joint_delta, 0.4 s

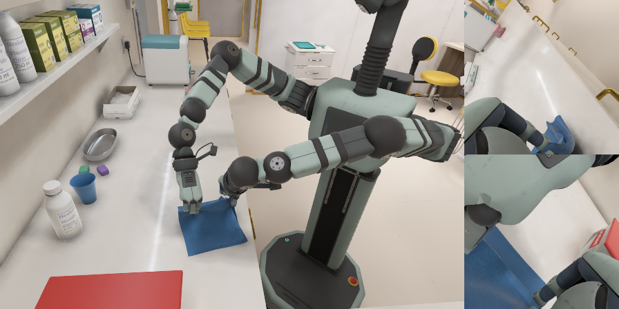R joints 131 31 26 87 7 -32 -73, 583 -195 59, 0 -1 -100, 56 83 -1, 0, tips 13 30 105, 14 42 105, 6 38 53, -8 36 47. L joints 113 -13 42 54 -9 -63 -85, 489 -148 60, 3 -2 -100, 55 84 0, 0, tips 13 -32 105, 14 -43 106, 6 -37 53, -8 -36 47. Torso joints 700. Camera 942 208 610, -65 -52 -56, -64 76 4

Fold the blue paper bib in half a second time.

R573508484461519400507501t504532484i506471482m500500500r500500500 L532503561459492466538500t504470484i506529483m500500500r500501501
